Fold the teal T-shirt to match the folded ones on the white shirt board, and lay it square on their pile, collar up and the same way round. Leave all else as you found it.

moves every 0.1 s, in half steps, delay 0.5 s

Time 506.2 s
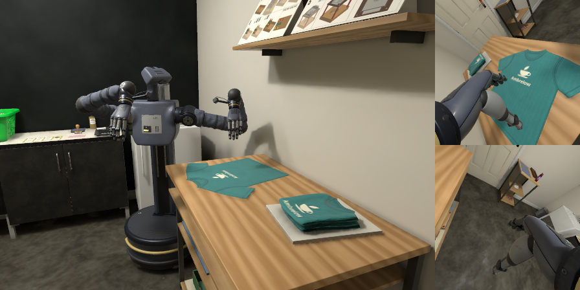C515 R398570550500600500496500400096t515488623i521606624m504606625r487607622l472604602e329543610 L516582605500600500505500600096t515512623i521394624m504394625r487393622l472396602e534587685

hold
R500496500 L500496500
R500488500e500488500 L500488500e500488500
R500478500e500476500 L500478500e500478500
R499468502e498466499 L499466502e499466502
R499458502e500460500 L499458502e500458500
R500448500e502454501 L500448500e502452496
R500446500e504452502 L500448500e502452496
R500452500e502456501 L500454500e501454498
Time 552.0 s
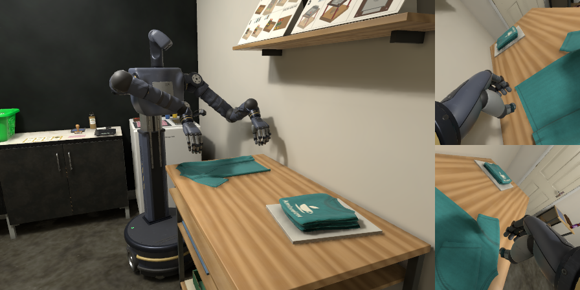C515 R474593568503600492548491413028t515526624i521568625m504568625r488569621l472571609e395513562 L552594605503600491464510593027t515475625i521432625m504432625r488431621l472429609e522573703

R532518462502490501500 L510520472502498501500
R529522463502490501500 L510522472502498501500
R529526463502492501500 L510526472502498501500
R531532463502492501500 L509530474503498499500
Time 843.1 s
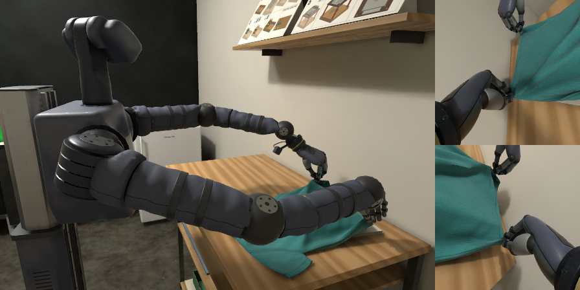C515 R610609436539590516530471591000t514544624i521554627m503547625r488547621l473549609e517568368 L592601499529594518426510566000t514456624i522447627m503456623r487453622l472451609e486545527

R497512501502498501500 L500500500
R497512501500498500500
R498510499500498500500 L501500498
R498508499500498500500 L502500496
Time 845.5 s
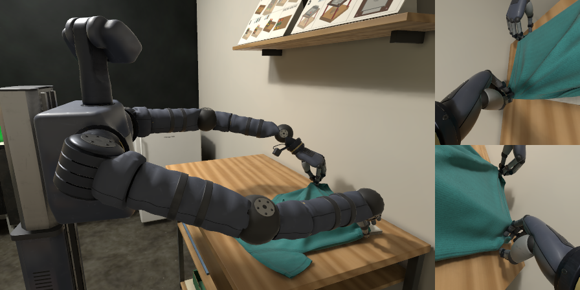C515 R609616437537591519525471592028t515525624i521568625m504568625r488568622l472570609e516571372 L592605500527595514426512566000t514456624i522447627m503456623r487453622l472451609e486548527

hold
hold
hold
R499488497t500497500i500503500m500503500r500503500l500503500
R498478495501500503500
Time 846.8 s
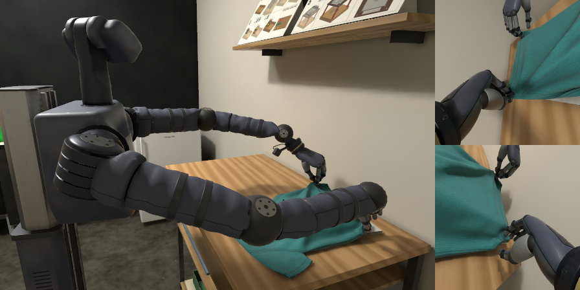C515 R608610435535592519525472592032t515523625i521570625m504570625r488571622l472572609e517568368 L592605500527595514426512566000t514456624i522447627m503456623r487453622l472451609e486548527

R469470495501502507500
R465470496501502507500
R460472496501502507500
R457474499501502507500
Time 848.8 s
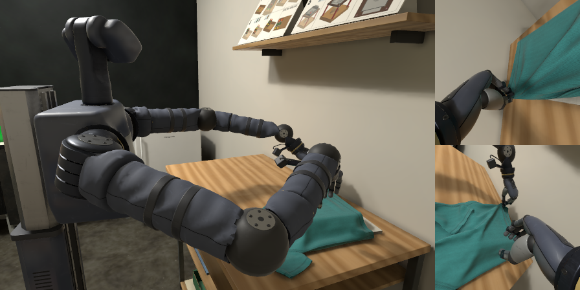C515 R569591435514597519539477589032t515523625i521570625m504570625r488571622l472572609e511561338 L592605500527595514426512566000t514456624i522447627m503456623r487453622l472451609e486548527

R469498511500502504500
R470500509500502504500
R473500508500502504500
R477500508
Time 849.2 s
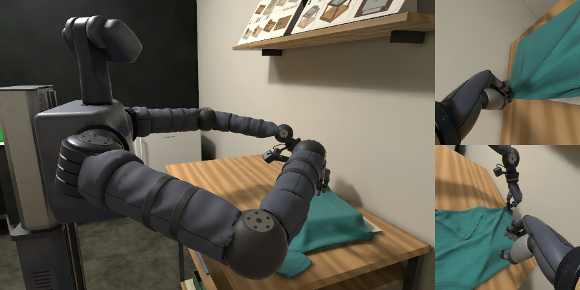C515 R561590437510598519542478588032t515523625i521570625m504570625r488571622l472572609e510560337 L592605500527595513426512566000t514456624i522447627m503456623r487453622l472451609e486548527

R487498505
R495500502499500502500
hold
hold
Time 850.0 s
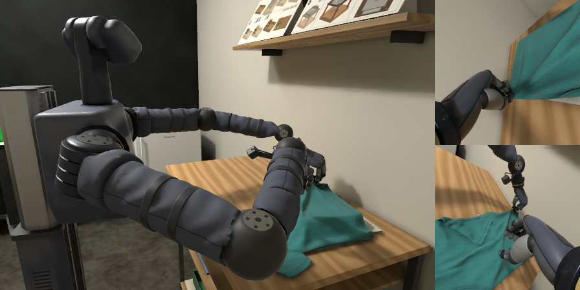C515 R552590440506598519544480587032t515523625i521570625m504570625r488571622l472572609e510560336 L592605500527595514426512566000t514456624i522447627m503456623r487453622l472451609e486548527

R486508507500518496500
R485508509499518493500
R484508511499520493500
R482510512501522494500
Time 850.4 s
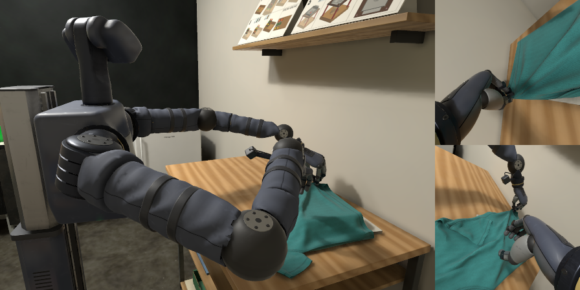C515 R551590441509598519548479585041t515519625i521575625m504575625r488575622l472577609e510560336 L592605500527595514426512566000t514456624i522447627m503456623r487453622l472451609e486548527

R483512510501524492500
R483512510500524491500
R483514510500524491500
R484514513502522490500
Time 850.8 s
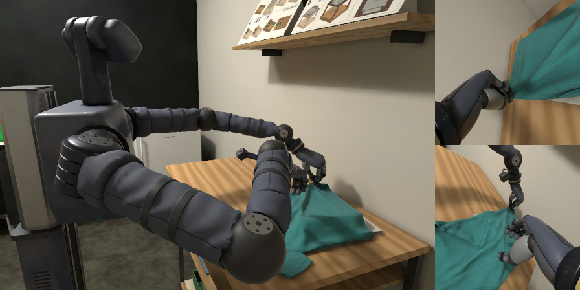C515 R548592443515597517558477578044t515517625i521576625m504576625r488577622l472579609e510563337 L592605500527595514426512566000t514456624i522447627m503456623r487453622l472451609e486548527

R483516510504522491500e502522525
R483516510506522492500
R485516509506520492500
R485518509504518491500
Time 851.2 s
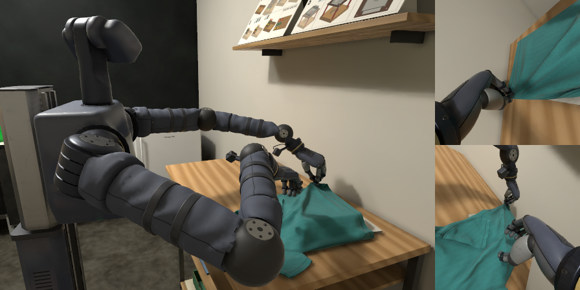C515 R545594445523596514570473567044t515517625i521576625m504576625r488577622l472579609e511568342 L592605500527595514426512566000t514456624i522447627m503456623r487453622l472451609e486548527

R486518507504518491500
R488516508506518492500
R488516508505516493500
R491514507503514493500
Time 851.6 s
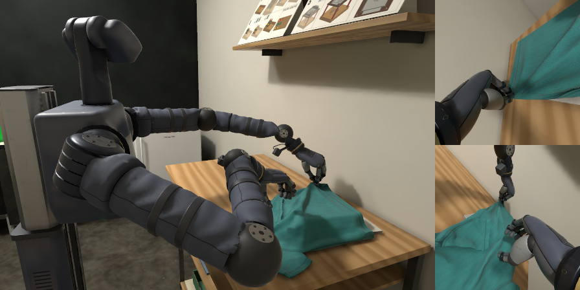C515 R542598447532594513577466553044t515517625i521576625m504576625r488577622l472579609e511573347 L592605500527595514426512566000t514456624i522447627m503456623r487453622l472451609e486548527

R491514505502512494500
R492512503502510496500
R495506502502506496500
hold
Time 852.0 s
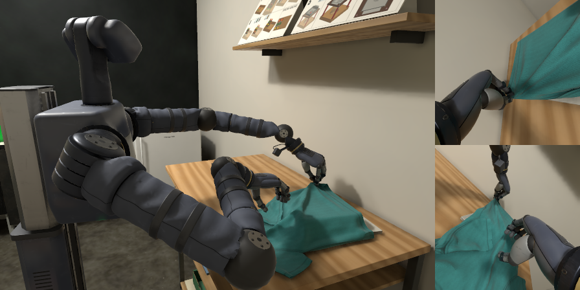C515 R539601448539591512581459541044t515517625i521576625m504576625r488577622l472579609e510580353 L592605500527595514426512566000t514456624i522447627m503456623r487453622l472451609e486548527

R500500500
hold
R502500501
R504502502501502503500
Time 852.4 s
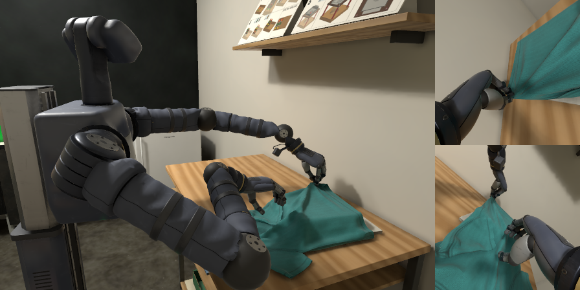C515 R537604449544589511583455534044t515517625i521576625m504576625r488577622l472579609e509583356 L592605500527595514426512566000t514456624i522447627m503456623r487453622l472451609e486548527

R507502505500504504500
R510506507500506504500
R512506507502508505500
R513510506503508508500
R512512507503508508500
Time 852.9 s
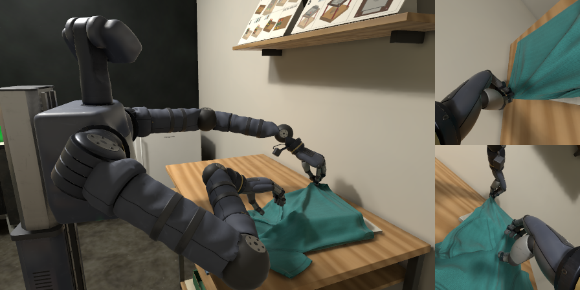C515 R538604450544589510584456532044t515517625i521576625m504576625r488577622l472579609e509583356 L592605500527595514426512566000t514456624i522447627m503456623r487453622l472451609e486548527

R512516507501510507500e502502516
R510518507501510507500
R509520504502508505500
R507522503504508506500
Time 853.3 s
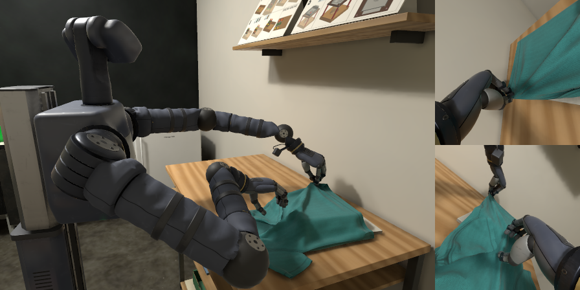C515 R540605451540591509587459528044t515517625i521576625m504576625r488577622l472579609e509584359 L592605500527595514426512566000t514456624i522447627m503456623r487453622l472451609e486548527

R506522502502506505500
R504524502500504504500
R504526502500504504500
R504526502
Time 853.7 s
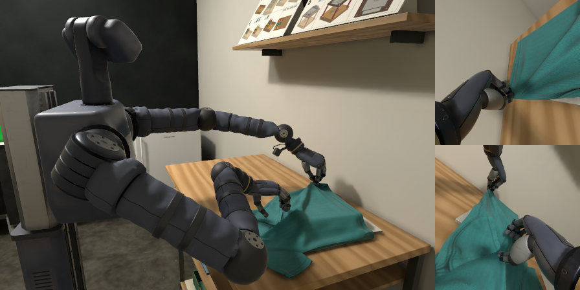C515 R542609452536593508590463521044t515517625i521576625m504576625r488577622l472579609e509585362 L592605500527595514426512566000t514456624i522447627m503456623r487453622l472451609e486548527

R502522501501502503500
R500518500
R500510500
hold
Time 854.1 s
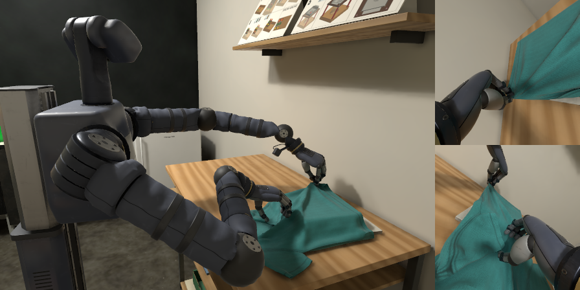C515 R544615453532594508593467517044t515517625i521576625m504576625r488577622l472579609e507588364 L592605500527595514426512566000t514456624i522447627m503456623r487453622l472451609e486548527

hold
hold
R498500499t500506500i500495500m500495500r500494500l500495500
hold
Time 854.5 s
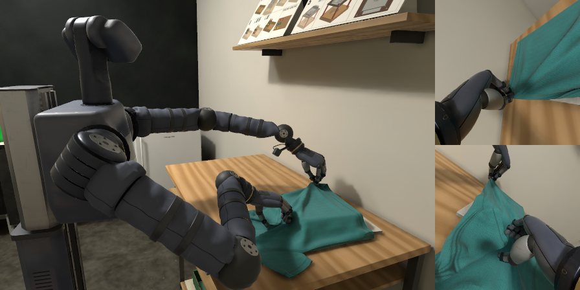C515 R544619453532595508593467516044t515517625i521576625m504576625r488577622l472579609e506590364 L592605500527595514426512566000t514456624i522447627m503456623r487453622l472451609e486548527

Rt500506500i500495500m500495500r500494500l500495500
R499500502t500505500i500495500m500495500r500494500l500495500
Rt500504500i500495500m500495500r500494500l500495500
Rt500505500i500495500m500495500r500494500l500495500
Rt500505500i500495500m500495500r500494500l500495500
Rt500505500i500495500m500495500r500494500l500495500
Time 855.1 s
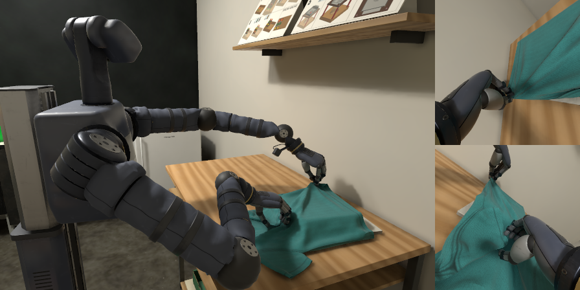C515 R544619453532595508593467516034t515523625i521571625m504572625r488571622l472574609e506590364 L592605500527595514426512566000t514456624i522447627m503456623r487453622l472451609e486548527

Rt500505500i500495500m500495500r500494499l500495500
Rt500505500i500495500m500495500r500494499l500495500
Rt500505500i500495500m500495500r500494500l501495500
Rt500505500i500494500m500495500l501494500
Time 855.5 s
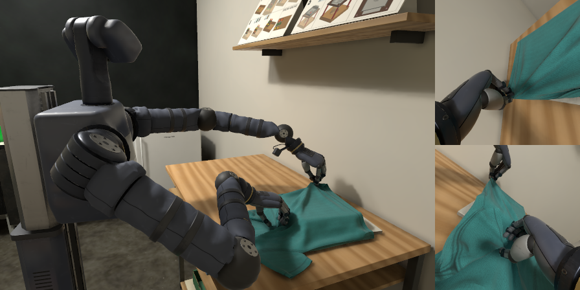C515 R544619453532595508593467516022t515528625i521565625m504565625r488564622l472568609e506590364 L592605500527595514426512566000t514456624i522447627m503456623r487453622l472451609e486548527

Rt500505500i500494500m500495500r500495500l500495500
Rt500505500i500494500m500495500r500494500l500495500
Rt500506500i500494500m500495500l500495500
Rt500506500i500494499m500495500r500495500l500495500
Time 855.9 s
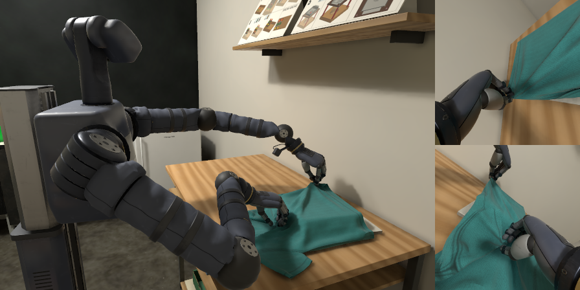C515 R544619453532595508593467516010t515534625i521559626m504559625r488556621l472561609e506590364 L592605500527595514426512566000t514456624i522447627m503456623r487453622l472451609e486548527

Rt500507500i500494499m500495500l500494500
Rt500507499m500494499
Rt501518493i498489496m500495497
Rt504536483i497481491m501490494
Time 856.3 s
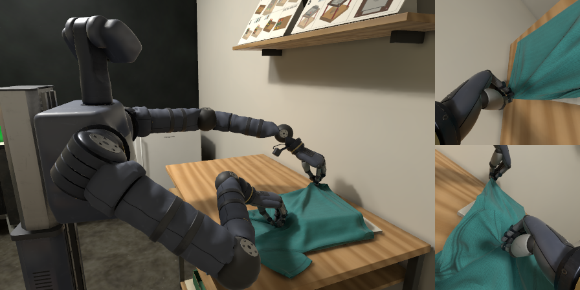C515 R544619453532595508593467516000t515540625i521553626m504552626r488549622l472554609e506590364 L592605500527595514426512566000t514456624i522447627m503456623r487453622l472451609e486548527

Rt507545475i496476487m501489493
Rt507542476m501489494
R498502499
Rm501488494
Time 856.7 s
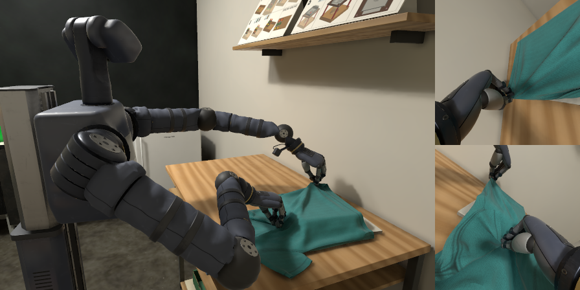C515 R544619453532595508593467516000t514542626i521549625m504548625r488547622l472549609e506590364 L592605500527595514426512566000t514456624i522447627m503456623r487453622l472451609e486548527

R497502501
hold
Ri496478488
Rt507535479
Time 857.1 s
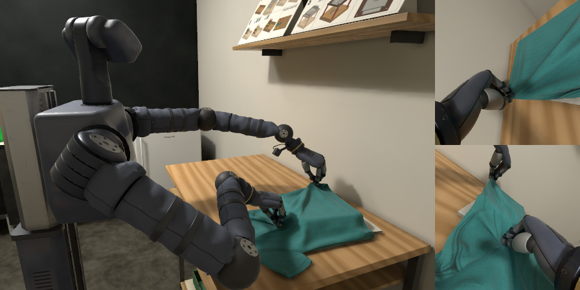C515 R543619453532595508593467516000t514549624i522549625m504548625r488547622l472549609e506590364 L592605500527595514426512566000t514456624i522447627m503456623r487453622l472451609e486548527

hold
hold
Ri496477488
hold
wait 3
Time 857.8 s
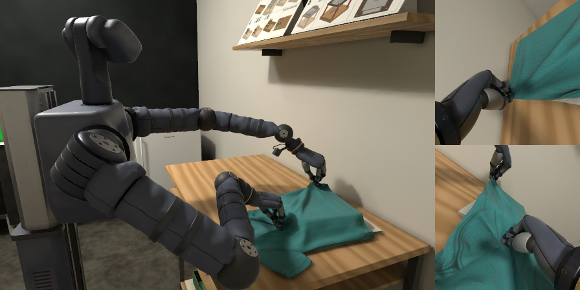C515 R543619453532595508593467516000t513552623i522548625m502548625r488547622l472549609e506590364 L592605500527595514426512566000t514456624i522447627m503456623r487453622l472451609e486548527

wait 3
R498494499e506492501
R496488498
R496484500498498499500
R494482499
R494480499498496499500
R494478499
R494478499499496502500
R491480500t502493502i499501500m502503500r500504500l500502500
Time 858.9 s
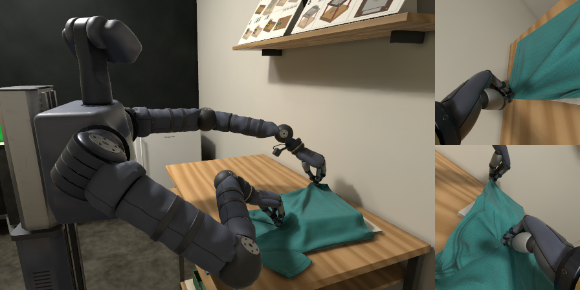C515 R543617453532595507593467517000t513552623i522548625m502548625r488547622l472549609e507589364 L592605500527595514426512566000t514456624i522447627m503456623r487453622l472451609e486548527

R494484499500498500500t502491502i499502500l500504500
R496488500498498499500
R498492499t502502498i498494498m501499499
Rt502511494i499489496m500497498
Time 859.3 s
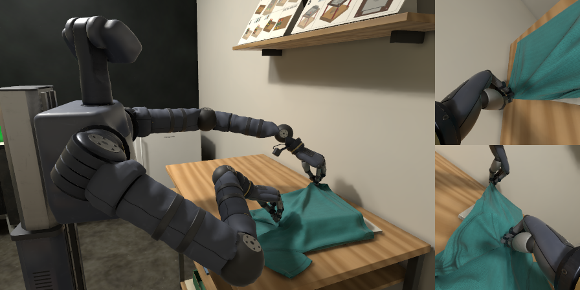C515 R541613453532595507593468519000t513552623i522548625m502548625r488547622l472549609e508587364 L592605500527595514426512566000t514456624i522447627m503456623r487453622l472451609e486548527

Rt502508496i499491497m500498499
Rt501501498i500496498m499500500
Rt500494500i499501500m499501501
Ri500501500
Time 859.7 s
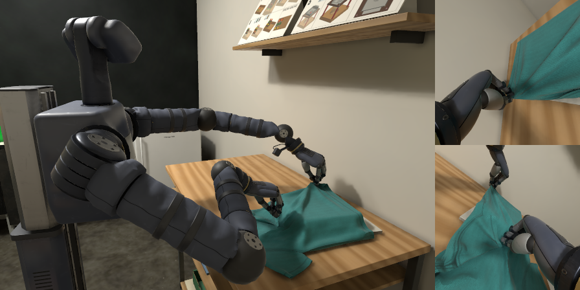C515 R540610453532595507592468521000t514549623i522552626m504549625r488550622l472553609e509586364 L592605500527595514426512566000t514456624i522447627m503456623r487453622l472451609e486548527

Rt500497500
R501498498500496500500t499495501i501502501m499505502r500503500l500502500
R500496496500490500500t499485502i501511502m498513502r499511501l499507500
R501492494500484500500t499475502i501518502m499522502r500515500l499515500
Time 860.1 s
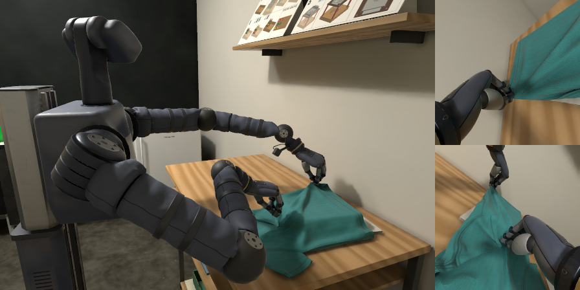C515 R540610453532595507592468521000t514549621i523551625m503549625r488551622l472553609e509586364 L592605500527595514426512566000t514456624i522447627m503456623r487453622l472451609e486548527

R502490494499480502500t500477501i500519501m500515500r499516500l500515500
R503490493499478502500t501486501i500515500m501511500r500510499l500511500e504478467
R501492492497478501500i498505499m501506500r500507500l501508500e505476463
R502492490497476501500t501499501m501504500
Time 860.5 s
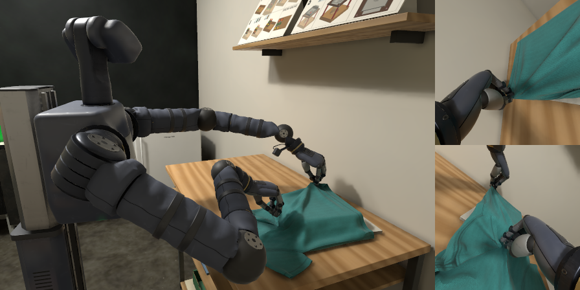C515 R540609452531595508592468524000t513543622i524554627m502553626r487554622l472555609e509586362 L592605500527595513426512566000t514456624i522447627m503456623r487453622l472451609e486548527

R502490490499474502500i498499498m501501499
R502488490499470502500i499499499 L500498500
R502490490497468501500
R505494489497468501500t501501501i499499500m501500500
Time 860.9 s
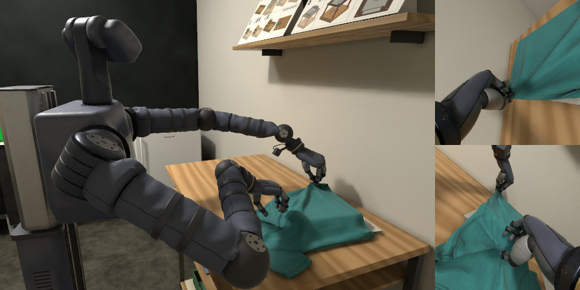C515 R541607451529595512586469541037t514521623i523573627m502572626r487571622l472572610e509582355 L592605500527595513426512566000t514456624i522447627m503456623r487453622l472451609e486548527

R505496489499468502500
R504496486499468502500t501501500
R504498486499468502500
R504500486502466501500
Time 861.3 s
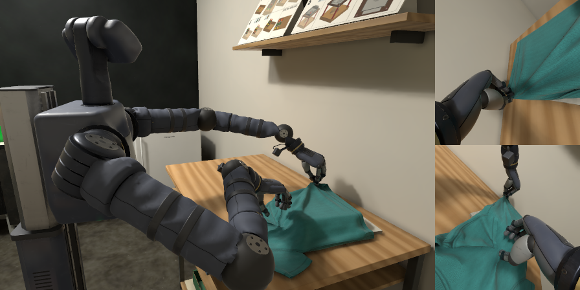C515 R541605449525596515577470557036t514521624i522572626m503572625r487572622l472574610e509577347 L592604500527595514426512566000t514456624i522447627m503456623r487453622l472451609e486548527

R504500486504466500500e494466465
R504500486506468501500
R504500486506468502500
R503500488504468502500
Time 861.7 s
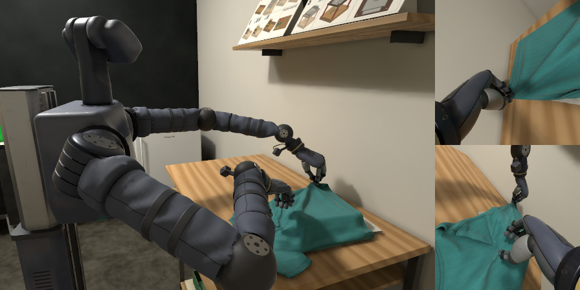C515 R542605447519596520559472576034t515522624i521571626m504572625r487572622l472574610e508572339 L592604500527595514426512566000t514456624i522447627m503456623r487453622l472451609e486548527

R503500488504470500500
R503502488504472500500
R505504489504474500500
R505502489504476500500
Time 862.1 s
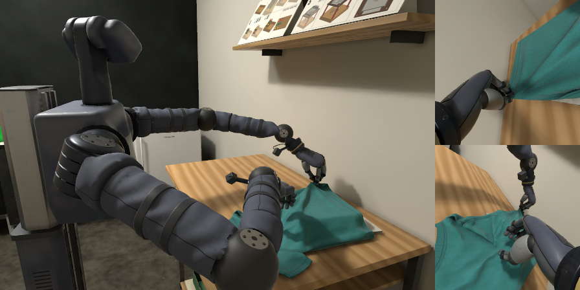C515 R542605444514595527542470586034t515522624i521571626m504572625r487572622l472574610e507565332 L592604500527595514426512566000t514456624i522447627m503456623r487453622l472451609e486548527

R502504490504478502500
R501504492502480501500
R501504494503482499500
R502500496503488499500
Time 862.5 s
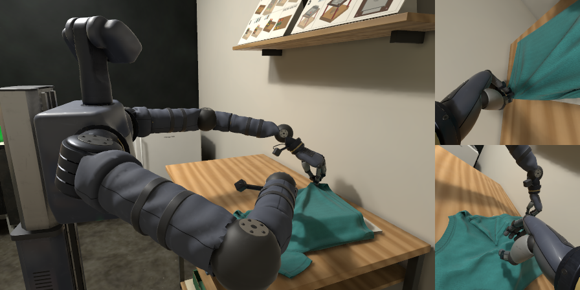C515 R543605442508594532523467592034t515522624i521571626m504572625r487572622l472574610e507561330 L592604500527595514426512566000t514456624i522447627m503456623r487453622l472451609e486548527

hold
hold
Ri500498500m500499500r500498500
R500496504497504501500t500503500i500496500r500497500l500497500
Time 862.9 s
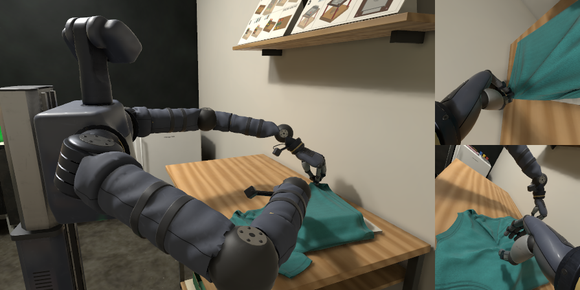C515 R543606440503594535509465593034t515522624i521571626m504572625r487572622l472574610e506564331 L592604500527595514426512566000t514456624i522447627m503456623r487453622l472451609e486548527

R501492507497508503500t501516497i500490498m500495499
R502488510497510503500t500504499i500496499m500498499
R502488512497512503500t501515496i500492498m500494499e512470507
R503488514495514502500t499494502i500504501m500500501e513470510
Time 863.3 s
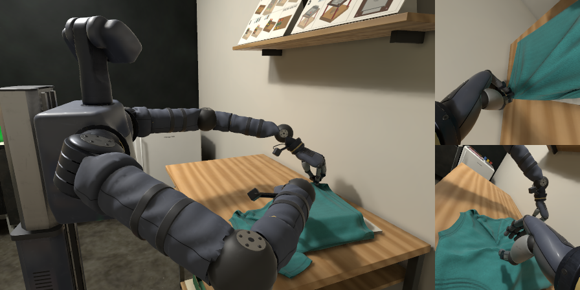C515 R543606440502593536507464593033t515522624i521570626m504571625r487571622l472574610e506565331 L592604500527595514426512566000t514456624i522447627m503456623r487453622l472451609e486548527

R504488515495516502500m500500501e512474512
R504486515494516504500e512474512
R504486515494516504500
R505486518494518504500
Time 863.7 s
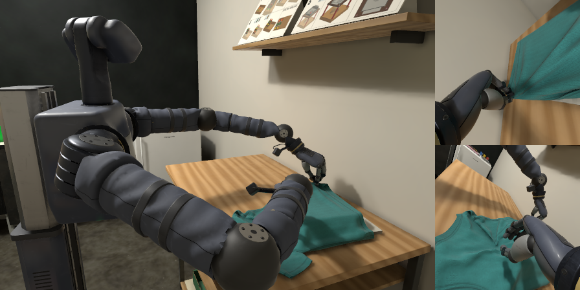C515 R544604442503594533516467593015t516534622i521562624m504567624r487569622l472571610e507561332 L592604500527595514426512566000t514456624i522447627m503456623r487453622l472451609e486548527

R506488520494520504500
R506488520494520504500
R506490520494520504500
R508492521491522505500
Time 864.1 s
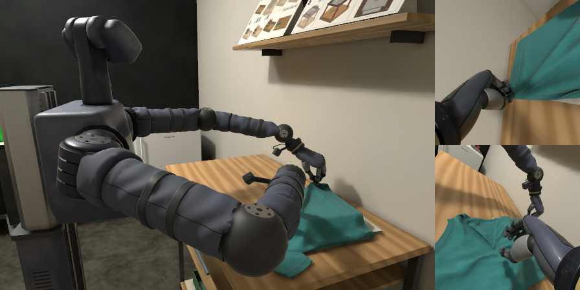C515 R545601445504596528528472592026t514526625i521567625m504567625r487569622l472571610e510555335 L592605500527595514426512566000t514456624i522447627m503456623r487453622l472451609e486548527

R508494523491522505500
R509496524494522504500
R509498526495522502500
R510500526493522501500
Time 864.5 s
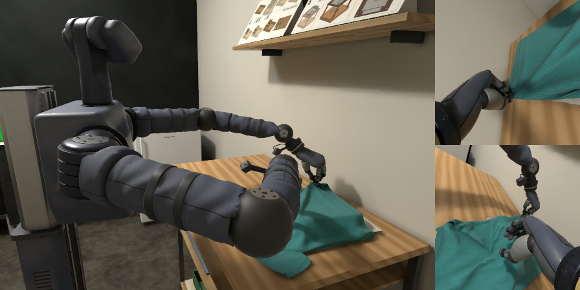C515 R547599449505597524540477588026t514526625i521567625m504567625r487569622l472571610e513552339 L592604500527595514426512566000t514456624i522447627m503456623r487453622l472451609e486548527

R511502529493522501500
R513502530492522503500
R511502529492522503500
R512502527493522501500
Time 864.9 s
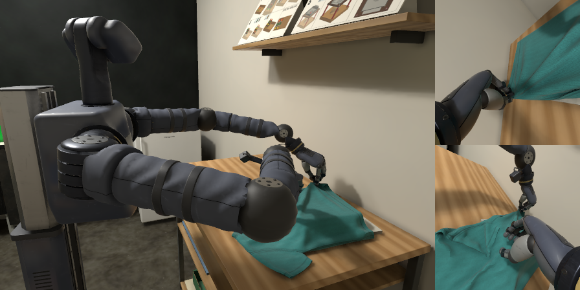C515 R548599454505598518555483582026t514526625i521567625m504567625r487569622l472571610e516551347 L592604500527595514426512566000t514456624i522447627m503456623r487453622l472451609e486548527

R511504524495520502500e508492543
R509504524495520502500
R506504520495520502500
R505506518493518501500
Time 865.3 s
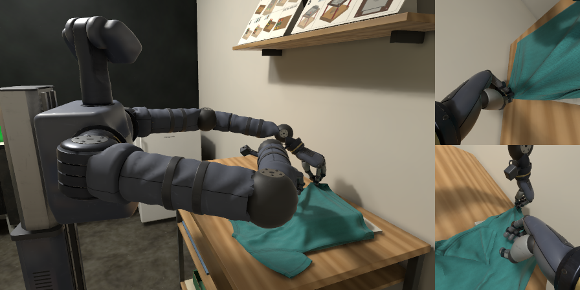C515 R551599460505599511568488572026t514526625i521567625m504567625r487569622l472571610e519551357 L592604500527595514426512566000t514456624i522447627m503456623r487453622l472451609e486548527

R505506513494516499500
R502508512496514500500
R500512509498512499500
R499520506498510499500
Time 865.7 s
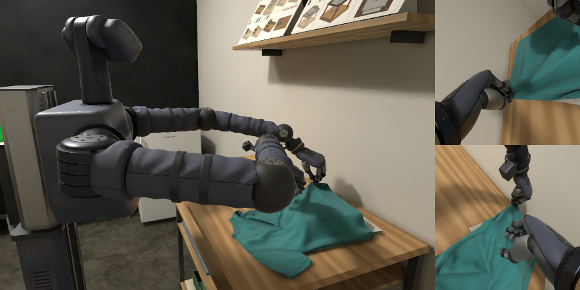C515 R553600465504600506580493560026t514526625i521567625m504567625r487569622l472571610e520550366 L592604500527595514426512566000t514456624i522447627m503456623r487453622l472451609e486548527

R498526504500508500500
R501526503498506499500
R501524503498504499500
R499514502
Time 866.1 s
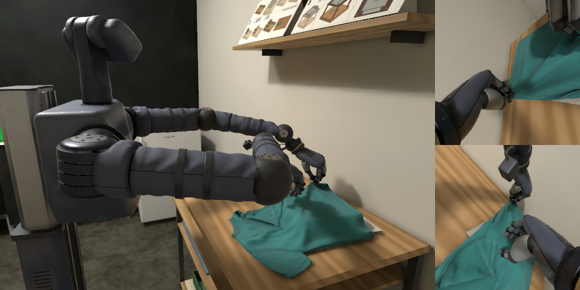C515 R554602467505600502585495553026t514526625i521567625m504567625r487569622l472571610e521550372 L592604500527595514426512566000t514456624i522447627m503456623r487453622l472451609e486548527

hold
hold
R502498501 L502500501
R506498502 L506498502
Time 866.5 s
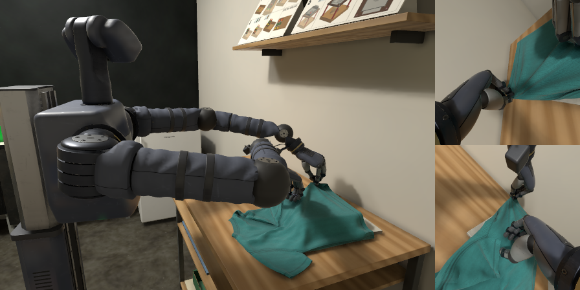C515 R554607468505600501587495549026t514526625i521567625m504567625r487569622l472571610e520553375 L592604500527595514426512566000t514456624i522447627m503456623r487453622l472451609e486548527

R507498505 L507498503
R507498505 L509498504498498499500
R508498506 L510498502499498497500
R511498505 L510498502
R509498504 L510498502
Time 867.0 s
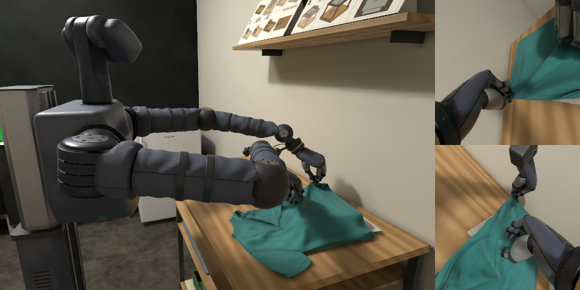C515 R554608468505600501587495549026t514526625i521567625m504567625r487569622l472571610e520554375 L592604500527595514426512566000t514456624i522447627m503456623r487453622l472451609e486548526

R509498504 L509496504501498498500
R507498505 L507496503
R505498504 L506496502
L504500502
